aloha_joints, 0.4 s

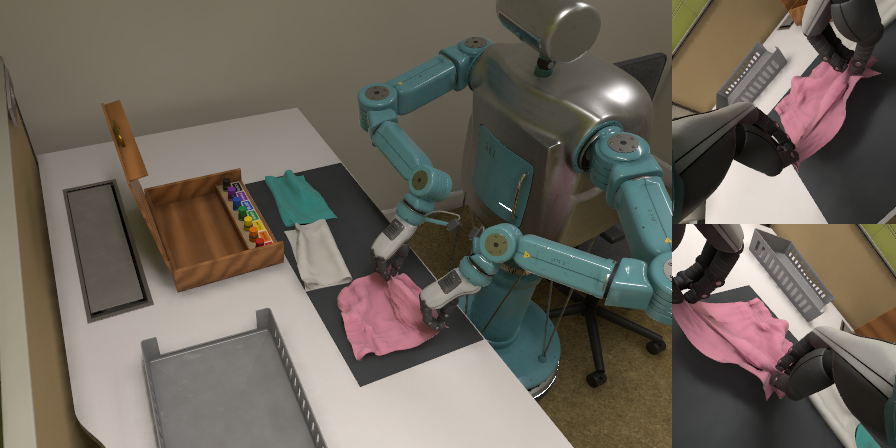R joints 93 -3 -93 87 -132 84 -94, 507 104 65, -9 -2 -100, 99 12 -9, 0, tips 18 38 123, 21 52 125, 4 43 123. L joints 87 68 -87 127 50 -67 59, 485 264 70, -9 3 -100, -99 12 9, 0, tips 19 -37 123, 21 -51 124, 4 -41 123. Torso joints 199. Base. Camera 1027 835 955, -35 -67 -65, -90 42 5
[1.527, 1.185, -1.526, 2.215, 0.878, -1.165, 1.033, 0.00, 0.019, -0.037, 0.123, 0.021, -0.051, 0.124, 0.004, -0.041, 0.123, 1.616, -0.048, -1.627, 1.521, -2.312, 1.470, -1.645, 0.00, 0.018, 0.038, 0.123, 0.021, 0.052, 0.125, 0.004, 0.043, 0.123, 0.199, 0.000, 0.000, 0.000]

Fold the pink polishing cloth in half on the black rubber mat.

[1.476, 1.205, -1.552, 2.253, 0.829, -1.157, 1.070, 0.00, 0.019, -0.063, 0.111, 0.019, -0.034, 0.116, 0.005, -0.036, 0.119, 1.567, -0.050, -1.639, 1.558, -2.331, 1.493, -1.610, 0.00, 0.019, 0.064, 0.110, 0.019, 0.033, 0.115, 0.005, 0.037, 0.119, 0.199, 0.000, 0.000, 0.000]
